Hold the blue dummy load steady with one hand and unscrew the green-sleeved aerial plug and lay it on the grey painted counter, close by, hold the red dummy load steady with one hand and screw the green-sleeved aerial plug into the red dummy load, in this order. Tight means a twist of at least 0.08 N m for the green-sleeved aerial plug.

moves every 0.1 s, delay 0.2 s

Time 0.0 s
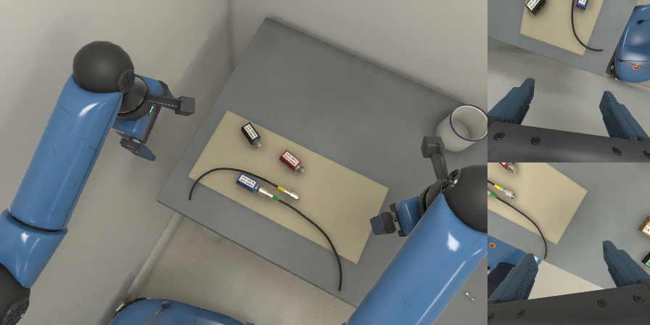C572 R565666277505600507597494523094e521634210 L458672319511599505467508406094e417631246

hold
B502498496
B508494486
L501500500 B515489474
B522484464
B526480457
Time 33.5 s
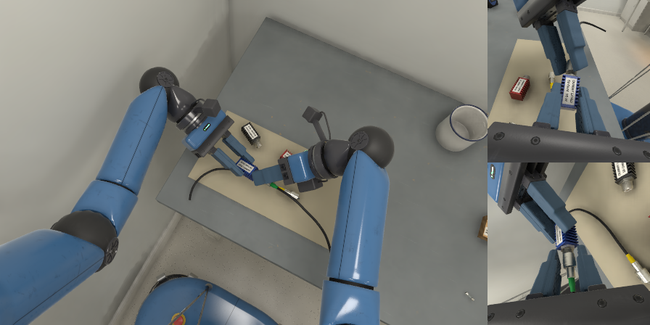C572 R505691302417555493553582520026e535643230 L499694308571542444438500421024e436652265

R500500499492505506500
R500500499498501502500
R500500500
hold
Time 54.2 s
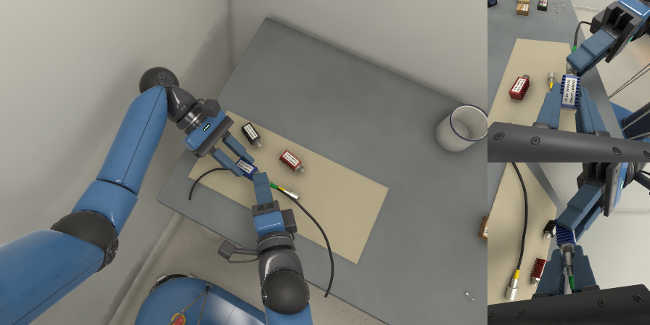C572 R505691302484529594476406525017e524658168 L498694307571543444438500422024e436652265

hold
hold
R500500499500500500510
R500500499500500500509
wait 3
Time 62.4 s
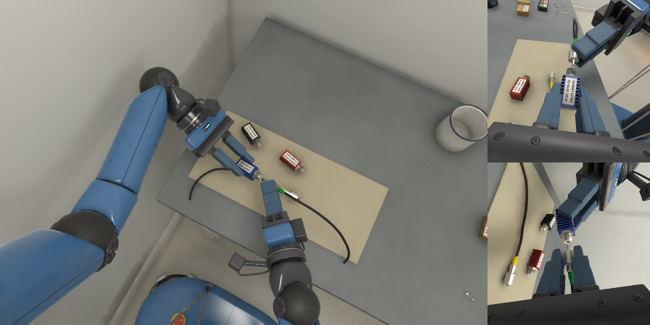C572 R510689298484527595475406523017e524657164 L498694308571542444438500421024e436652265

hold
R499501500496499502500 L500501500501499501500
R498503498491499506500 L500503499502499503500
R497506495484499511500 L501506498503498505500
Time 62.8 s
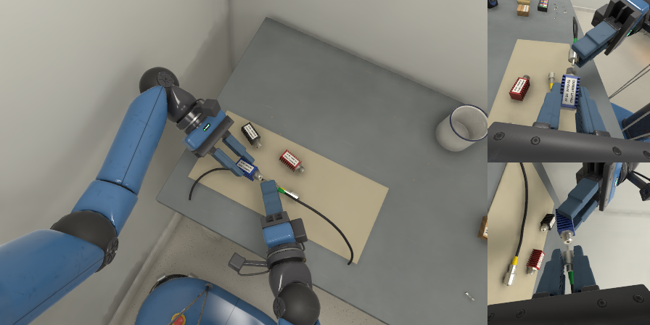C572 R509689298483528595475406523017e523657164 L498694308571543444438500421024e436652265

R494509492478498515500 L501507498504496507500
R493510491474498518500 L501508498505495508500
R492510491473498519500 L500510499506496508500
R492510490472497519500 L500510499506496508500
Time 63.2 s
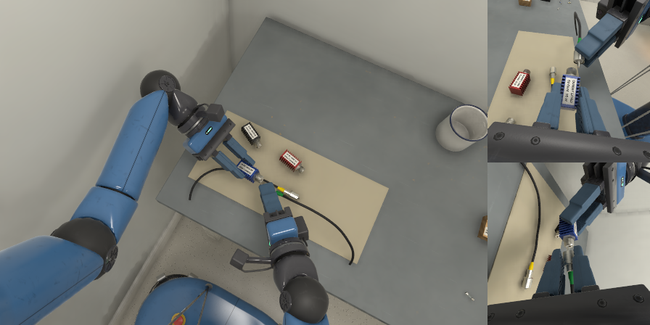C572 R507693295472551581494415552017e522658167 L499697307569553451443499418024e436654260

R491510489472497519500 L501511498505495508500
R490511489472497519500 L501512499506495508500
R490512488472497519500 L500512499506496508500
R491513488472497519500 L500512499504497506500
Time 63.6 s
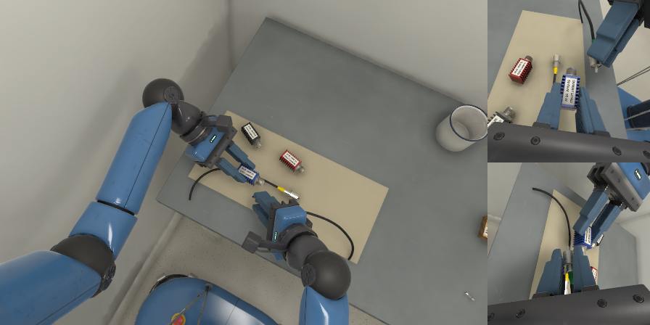C572 R504697291454568558511440579017e522659179 L499702306565564459448499415024e435655254

R492514489473498519500 L500513499
R493514492475498518500 L500513499501499501500
R495514494478498515500 L500513500
R498515496487498509500 L500512500
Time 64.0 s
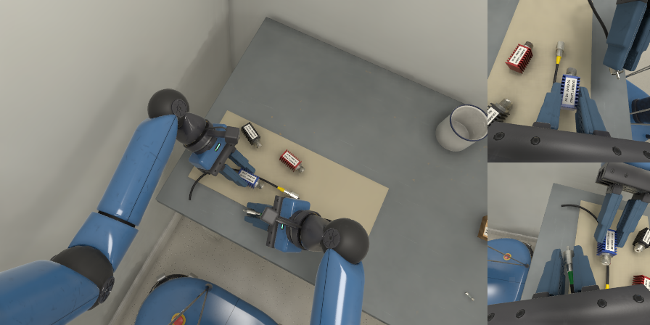C572 R500704285430568523520487597017e525658194 L499708306562571466451500413024e435656252

R499517498 L500511499
R499520498499500500500 L500509499
R500520499 L500507500
R500515500 L499504500
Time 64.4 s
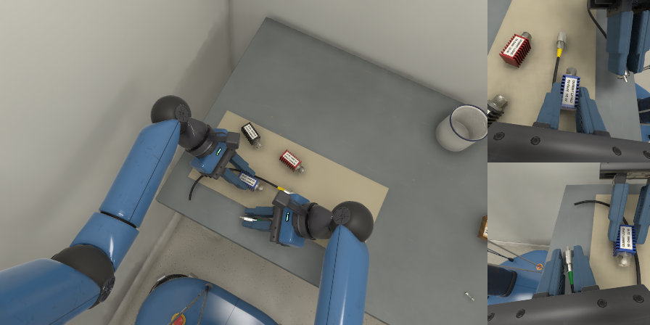C572 R499710284424564514518500598017e527656200 L499713306562571466451500413024e435656253

R500509500 L500502500
R500504500 L500501500
hold
hold
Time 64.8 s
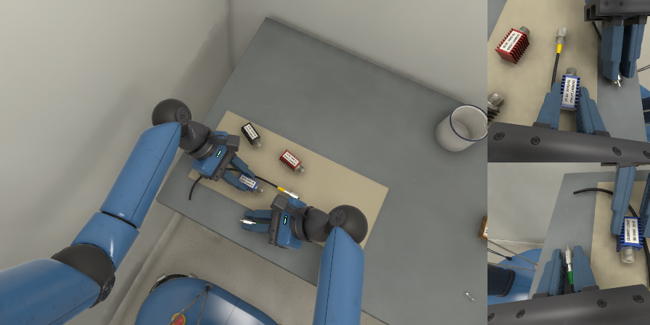C572 R499716284424564514518500598017e527656201 L499715306562571466451500413024e436656253

R500502500500500499517 L500500500500500500514
hold
hold
hold
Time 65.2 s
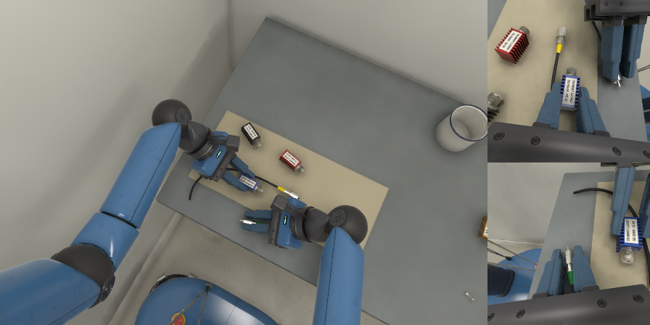C572 R499716284425564514518500598019e527656201 L499715306562571466451500413024e435656253

hold
hold
hold
hold
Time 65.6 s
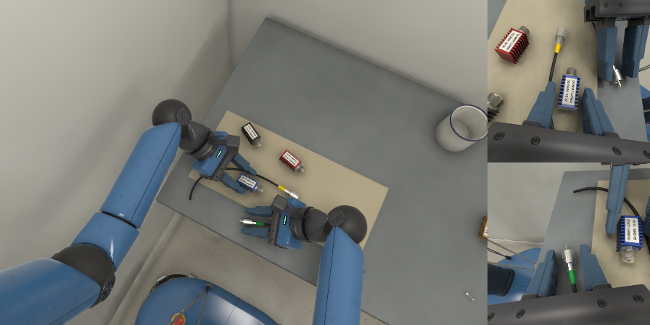C572 R499716284425565514518500598034e527656201 L499715306562571466451500413038e435656253

R500498500500500500504 L498493501
R501496500 L497485503
R503493499 L497476505
R504490499 L499470507499501500500
R504488499 L511475513499505500500
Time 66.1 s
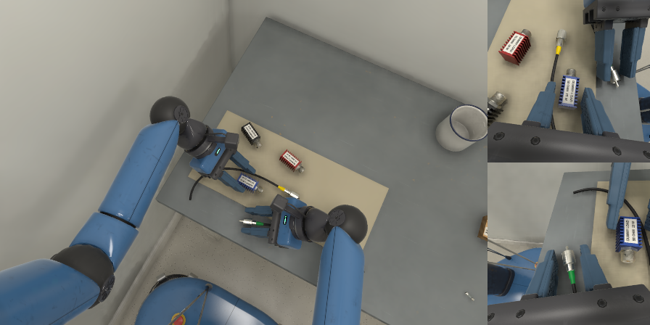C572 R500715284425565514518500598038e527656200 L498709307562571466451500413038e435656253

R504488499 L526484519500509500500
R505489499 L538492522500510500500
R505489500 L542498524500510500500
R504489500 L538502522500510500500
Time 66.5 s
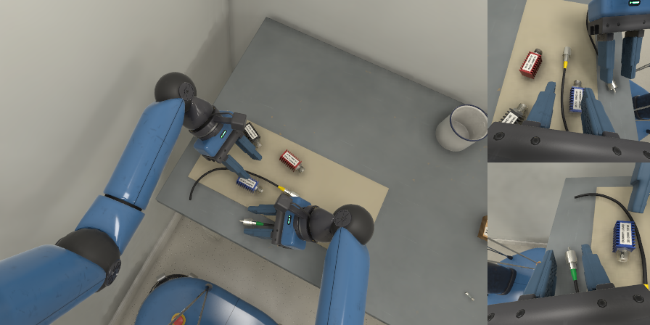C572 R501709284425565514519500598038e527657199 L508701314558571459442500418038e442651266

R503491500 L529503517500508500500
R502493499 L516504508501504500500
R501495499 L505505502501501500500
hold
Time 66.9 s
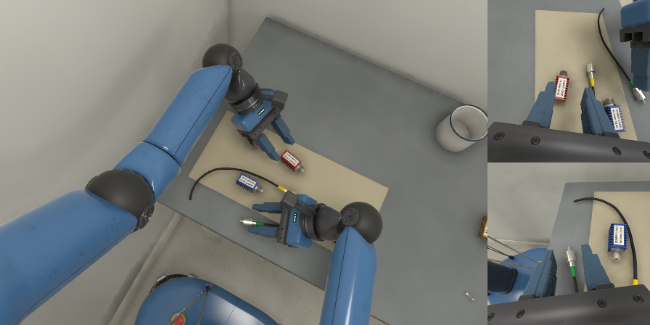C572 R503706284425565514519500598038e527657199 L521702322552571452433500426038e454639282

L499501500
hold
hold
hold
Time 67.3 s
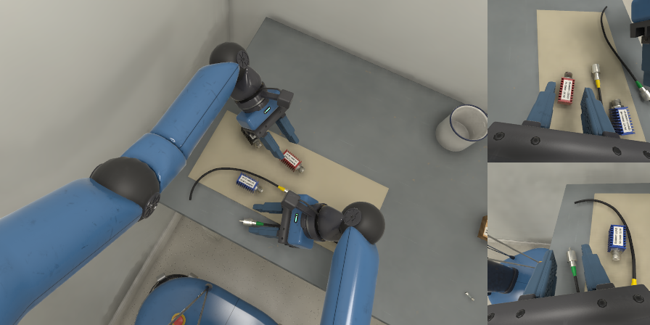C572 R503705284425565514518500598038e527657199 L521703322552571453433500426038e454638282

hold
R496506500500498500500 L502506498
R493513501500496500500 L503514497
R491519502500496500500 L505521496
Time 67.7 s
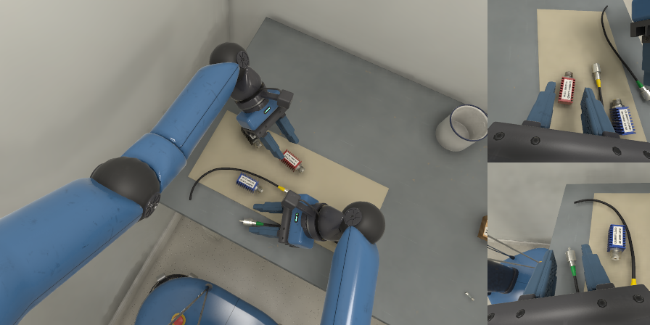C572 R503705284425565514518500598038e527657199 L521704322553571453433500426038e455638282

R490522502500497500500 L507524496
R492518501 L505520497
R496511500 L503512498
R498505499
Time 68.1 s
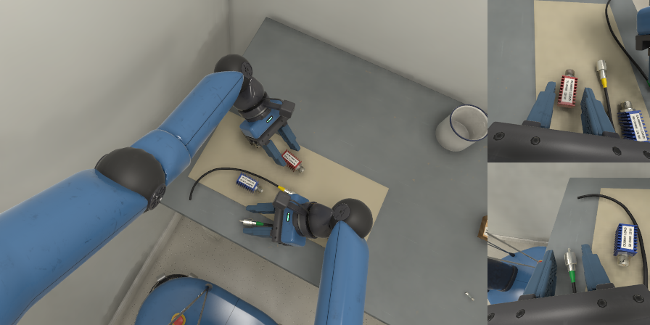C572 R499715285424564509513500599038e527656203 L524714320553570452433500426038e459633287

L500501499
R499501499
hold
R499501499500500500462 L500500501500500500462
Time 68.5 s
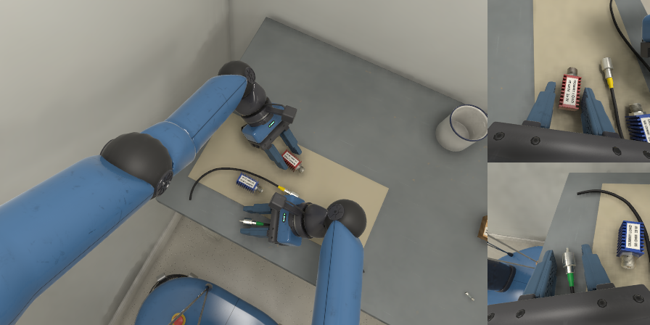C572 R498716285424564510513500599038e527656203 L524715319553571453433500426038e460631288

hold
L500499500
hold
hold
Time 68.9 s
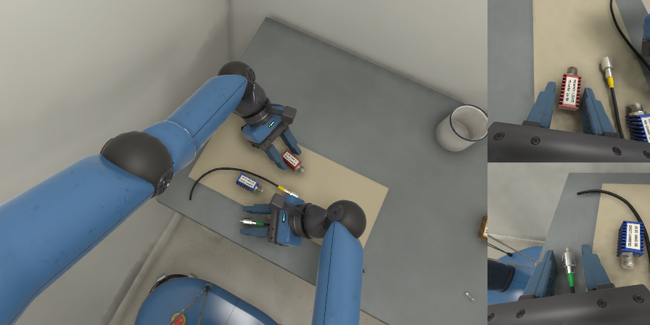C572 R498716285424564511513499599038e527656203 L524715320553571453433500426038e460631289

hold
hold
hold
hold
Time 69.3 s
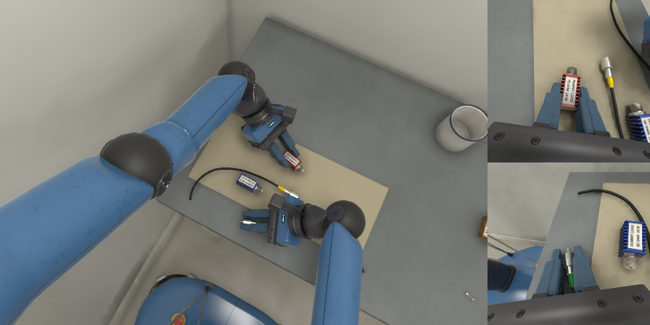C572 R498716284424564510513500599017e527656203 L524715320553571453433500426024e460631288

hold
R500493500 L499497500
R500485500 L499494500
R501477500 L500490499
R501472501501500499500 L500486499
R505474502507502495500 L500485499
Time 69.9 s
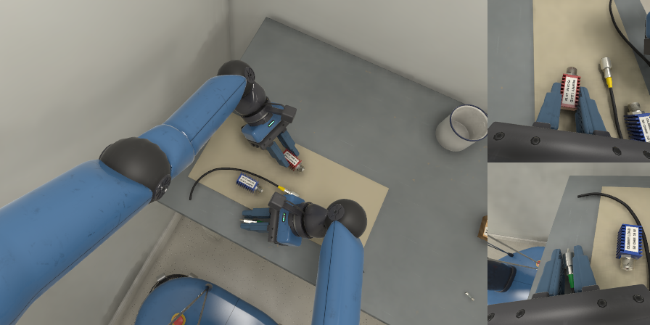C572 R498712284424565510513500599017e527656202 L524714320552571453433500426024e458634285

R509479504513504489500 L500485499
R514483507518506485500 L499486499
R518485508522507482500 L498487498
R521487509523507481500 L497487497498501498500
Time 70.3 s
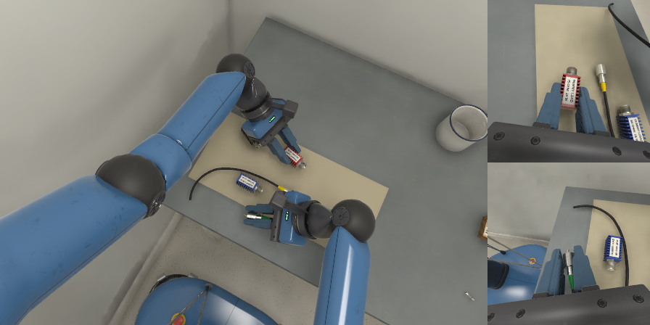C572 R501701286433571523516484597017e525658193 L524707319552571453433500426024e456638281

R523488510523507481500 L495488495495502495500
R523489510523507481500 L494488494494502494500
R523490509523508481500 L493489493493503494500
R525489509523508481500 L492490492493503493500
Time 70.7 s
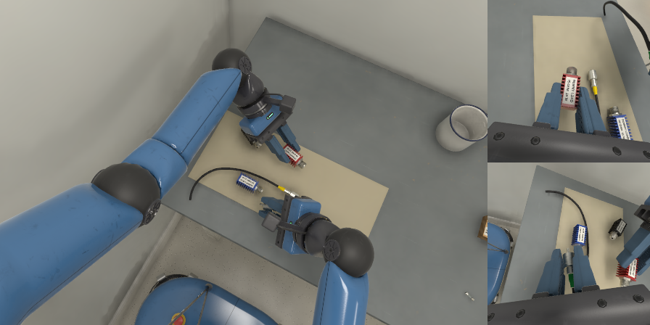C572 R512695291461572557515444581017e522659178 L522701317555565448432500427024e453640280

R526487510523507481500 L491490491493503493500
R523488510523507481500 L491491491493503493500
R518491509523508482500 L491492492493503493500
R510494508519506485500 L492492493494503494500
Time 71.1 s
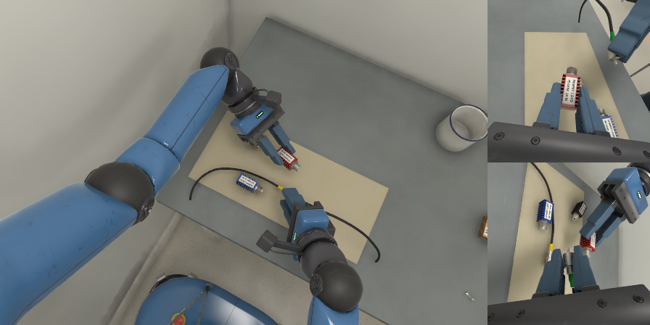C572 R522690295485558580505420559017e521658167 L518698314558555440429500430024e451640281

R503497507514504489500 L493493494495502495500
R497501506507502494500 L495495495496502496500
R494503506502501498500 L497497496
R496502505 L499498499499501499500
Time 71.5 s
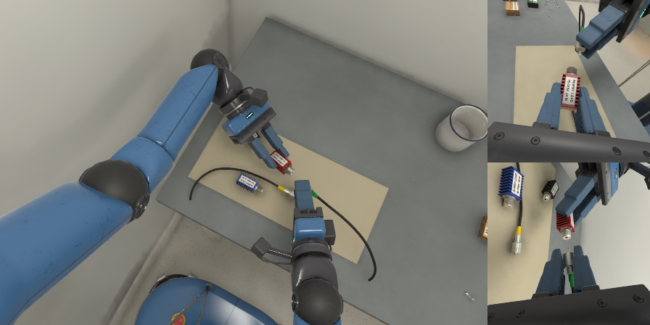C572 R525688298501537593491408537017e522657164 L515695311560543433426500433024e450640282

R499501501500500500500
hold
hold
hold
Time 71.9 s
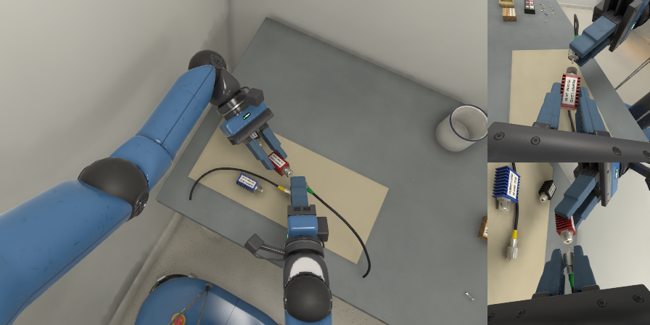C572 R524689299502537593491407537017e522657165 L515694311560542432425500434024e450640282

hold
R498501502
R497501504
R496501505
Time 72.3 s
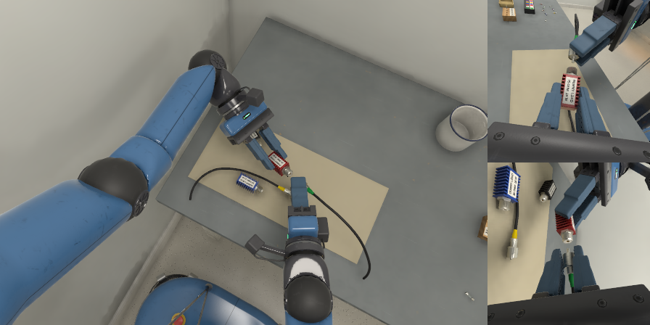C572 R524689299502537593491407537017e523657166 L515694311560542432425500434024e450640282

R496502504
R496503504
R496502503
R496501503
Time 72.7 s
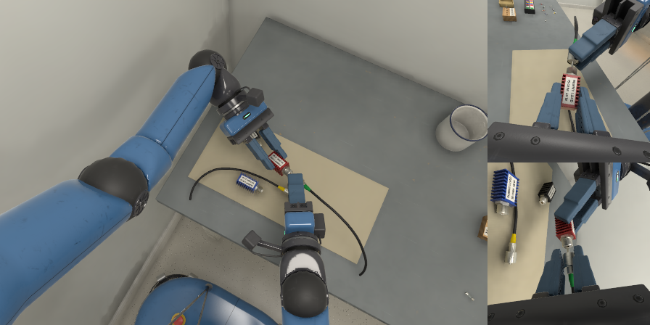C572 R522690301502537593491407537017e523658168 L515694311560542432425500434024e450640282

R497501503
R497501503
R497502503
R497502503
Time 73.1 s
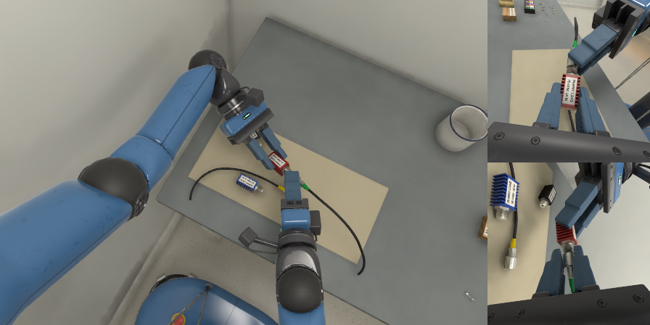C572 R521690303502536593491407536017e523658169 L515694311560543432425500434024e450640282

R497502503 L500499499
R497502504
R496502504500500500500 L501498498499500499500
hold
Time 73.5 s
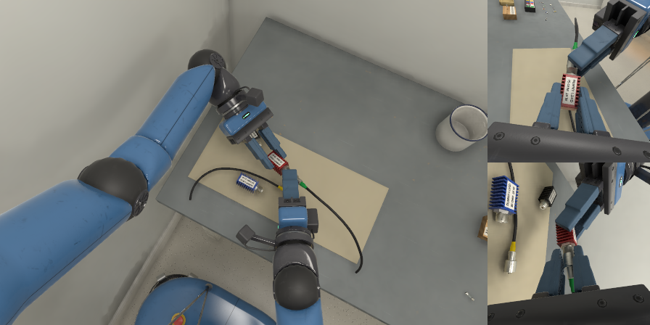C572 R520691304502536593491407536017e523658170 L514695311560543433425500433024e449640282

hold
hold
R499501501495502506500
R501500500488505512500
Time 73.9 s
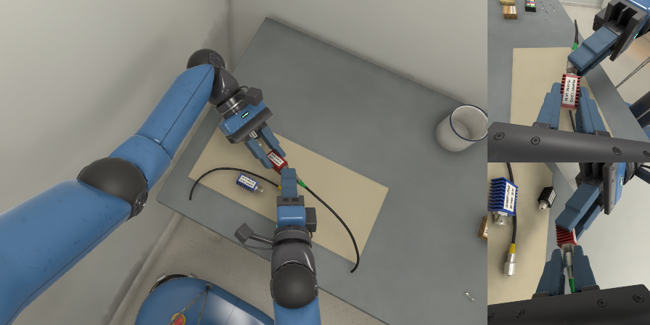C572 R520691304503536593491407536017e523658171 L514695312560543433426500433024e449640282

R501499500481510521500 L502498497
R500500501475514529500
R500501502471516534500
R500501502469517535500
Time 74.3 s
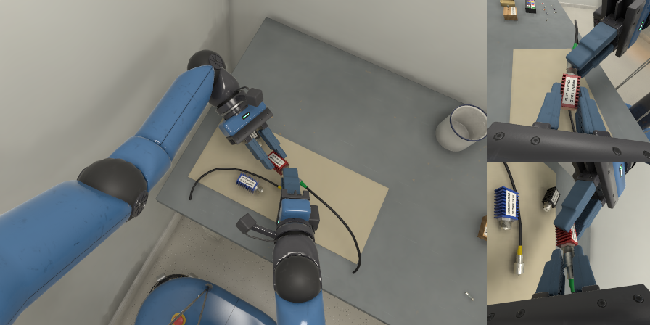C572 R520691304502556583517418555017e523658177 L514694311561543433426500433024e449640282

R500501502469517535500
R500500502469518536500
R500500501469518536500
R500500501469518535500
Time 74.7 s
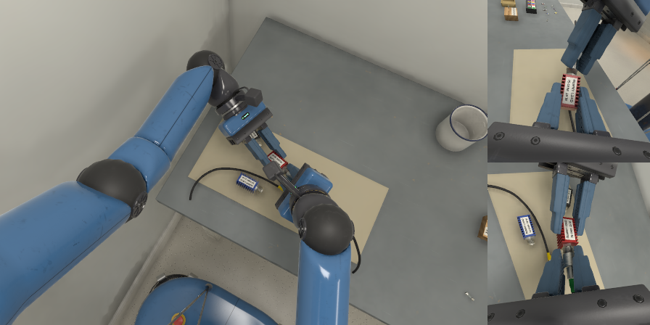C572 R520691304481584551564471571017e525657199 L514694311561543433426500433024e449640282

R500500501469518535500
R501500501469518535500
R501500500468518535500
R501500499469518535500
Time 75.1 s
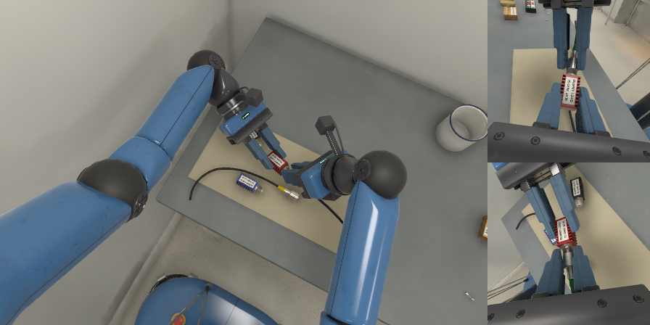C572 R521691305444581520577541549017e534650218 L514694311561543433426500433024e449640282

R502500499470518534500
R502499499472516531500
R502499499479512522500
R501499499487507513500
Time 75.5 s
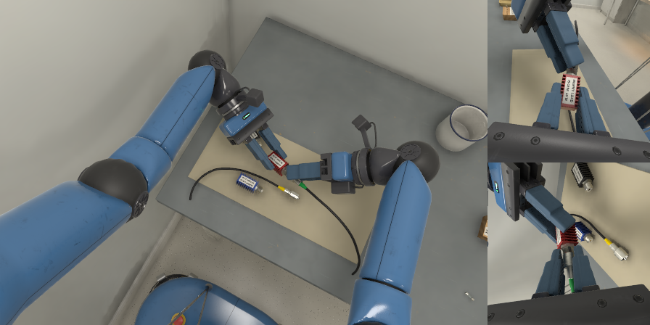C572 R521691304410542508542591494017e544641230 L515694311560543433425500434024e449640282

R501499499494504506500
hold
hold
hold
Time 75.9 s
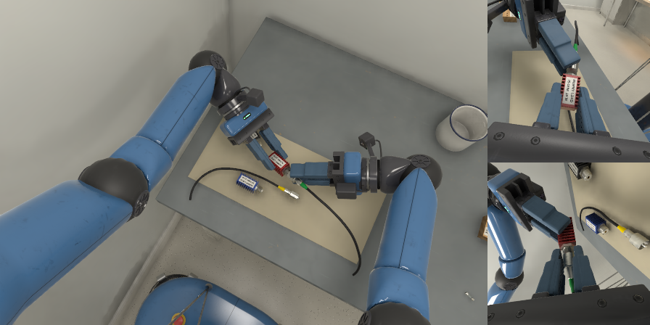C572 R521691304406532510529594480017e546639232 L515694311560542432425500434024e450640282

R501500500500500500510
R501500500500500500509
hold
hold
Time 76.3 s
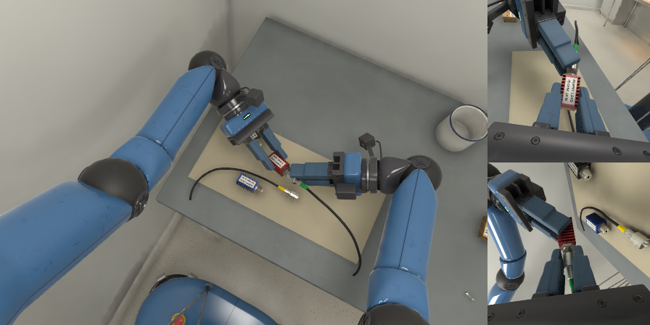C572 R521691304406531510529594480017e546639232 L515694311561542432425500433024e450640282

hold
hold
R499500500502498497500
R499500501506496493500
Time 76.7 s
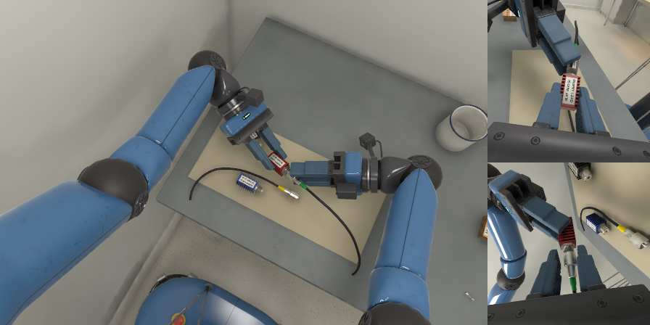C572 R522691304406531510529594480026e547639232 L515694311560542432425500433024e449640282

R498500501513493486500
R498500500521489477500
R498499499526486470500
R498499499529484467500
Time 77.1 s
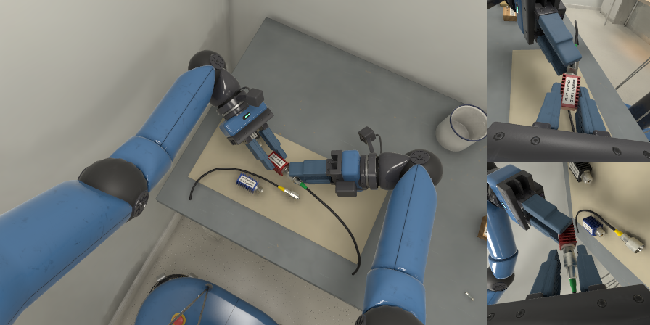C572 R521691305411545508545589497026e542643228 L515694311560542432425500433024e449640282

R499499499531483466500
R499499499531483465500
R499500500531483465500
R499500500531483465500
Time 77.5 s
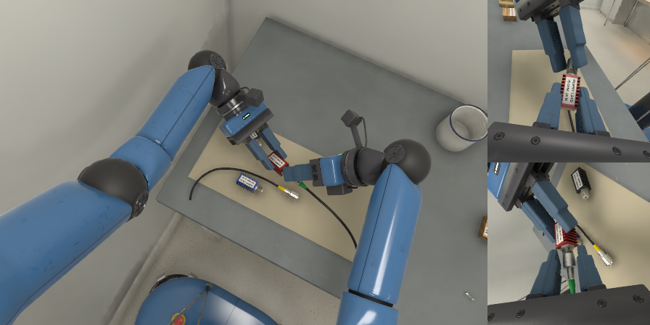C572 R521691304441578518576547544026e532651215 L514694311560542432425500433024e449640282

R500500499531483465500
R500500499532483465500
R500500499532483465500
R500500499531483465500
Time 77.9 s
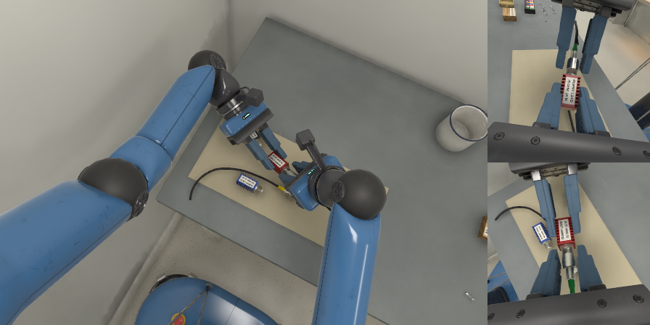C572 R521691304478585548567478570026e524657195 L515694311560542432425500433024e449640282

R500500500531483465500
R500501500530484467500
R500502499526486471500
R500501499519490479500
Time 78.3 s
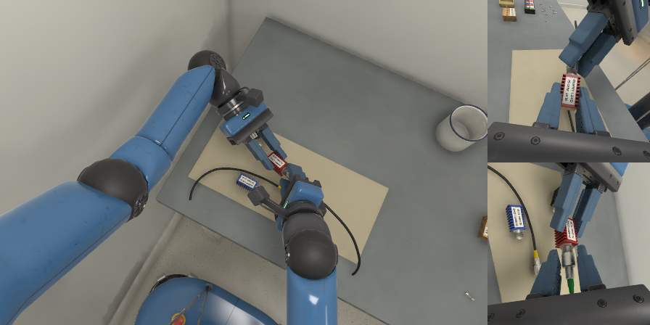C572 R521690304502555584514417554026e523658175 L515694311560542432425500433024e449640282

R500501500512494488500
hold
hold
hold
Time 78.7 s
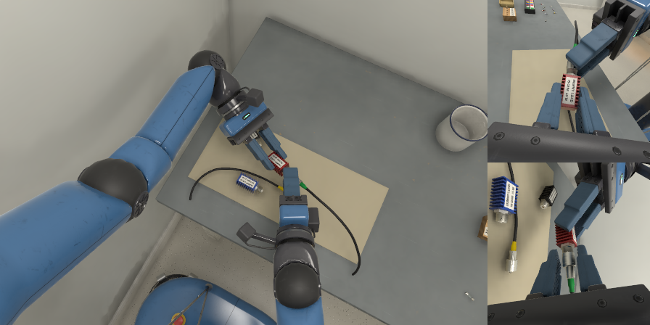C572 R520691304502537593490408537026e523658170 L515694311560542432425500433024e449640282

R500500500500500500474
hold
hold
hold
R500500500500500501500
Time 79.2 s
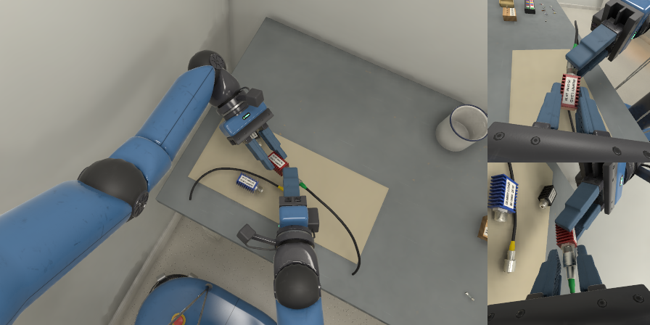C572 R521691304502537593490407537018e523658170 L515694311560542432425500433024e449640282

R500500500496502505500
R500499500490505511500
R500500500482510520500
R500500500476514528500
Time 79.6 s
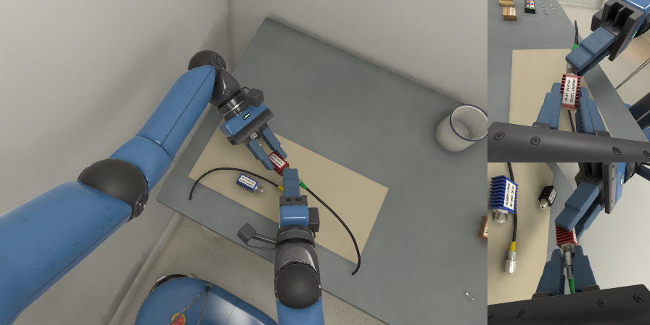C572 R521691304502541591496409541017e523658172 L515694311560542433426500433024e449640282

R500500501472516533500
R500500501470517535500
R500500501469518535500
R501500500469518535500
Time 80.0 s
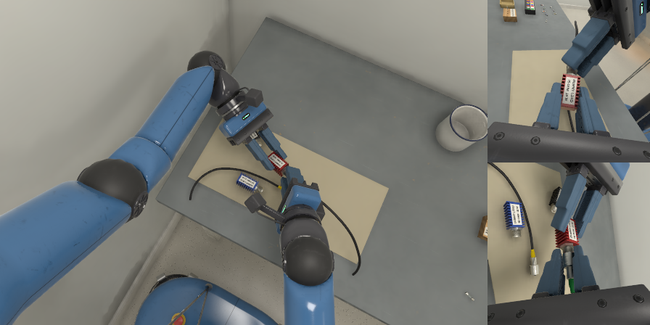C572 R521691304494572569542439567017e523658187 L514694311561542433426500433024e449640282

R501500500469518535500
R501500500469518535500
R500500500469518535500
R500500500469517535500
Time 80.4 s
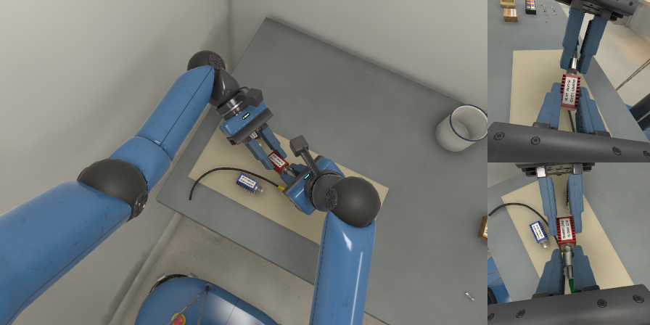C572 R521691304459586531577515562017e528654209 L515694311561542433426500433024e449640282

R500499500469517535500
R501499500469517534500
R500499500470517533500
R500500500471516530500
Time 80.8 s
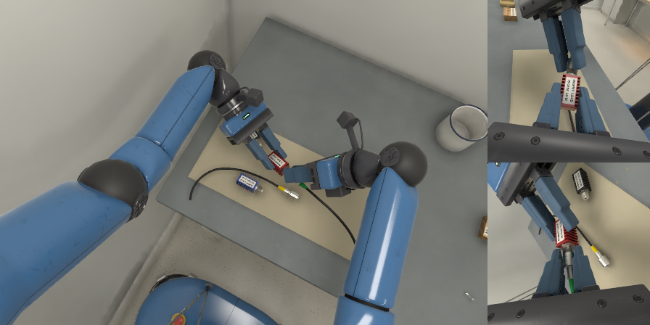C572 R521691304426566511566570527017e539646224 L515694311561542433426500433024e449640282

R501500501478512523500
R501500501486508514500
R500500500493504506500
R500500500
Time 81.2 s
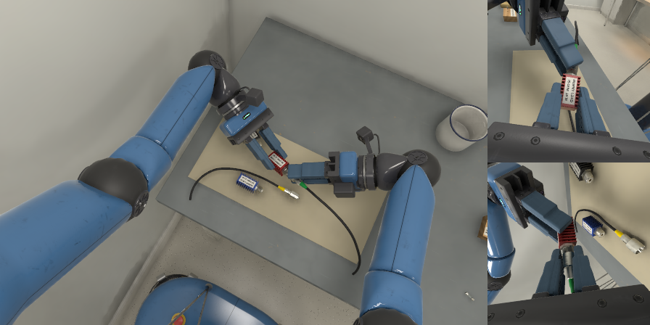C572 R521691304406534509533593485017e546639232 L515694311561542433426500433024e449640282

hold
hold
R501500500500501499510
R501500500500501499509
